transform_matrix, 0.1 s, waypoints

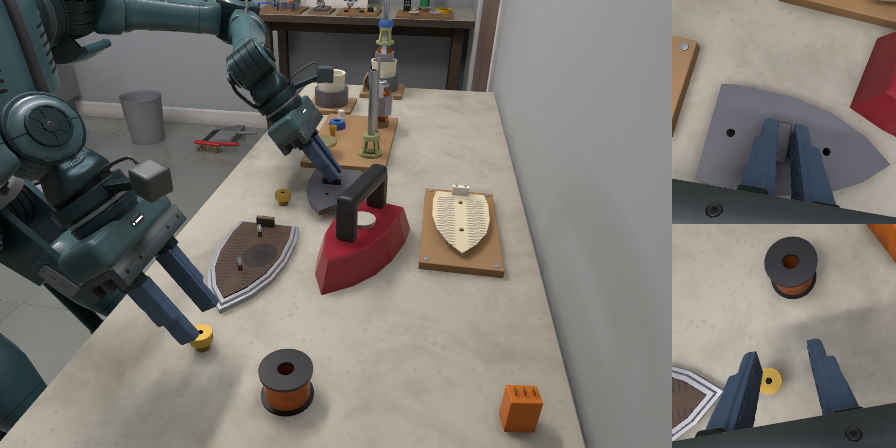R 455 -228 69, 54 1 -84, 0 -100 -1, 38. L 512 177 43, 60 0 -80, -1 -100 -1, 12. Base. Camera 663 -575 401, -16 84 -51, 98 19 0
right matrix: 0.841 0.001 0.542 0.455 -0.003 -1.000 0.006 -0.228 0.542 -0.006 -0.841 0.069; gripper: 0.038
left matrix: 0.800 -0.011 0.600 0.512 -0.017 -1.000 0.005 0.177 0.600 -0.014 -0.800 0.043; gripper: 0.012
base: 0.000 0.000 0.000

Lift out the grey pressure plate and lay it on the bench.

right matrix: 0.840 0.001 0.542 0.454 -0.003 -1.000 0.006 -0.227 0.542 -0.007 -0.840 0.069
left matrix: 0.793 -0.012 0.610 0.512 -0.021 -1.000 0.007 0.177 0.609 -0.018 -0.793 0.034; gripper: 0.000
base: -0.001 0.000 0.000
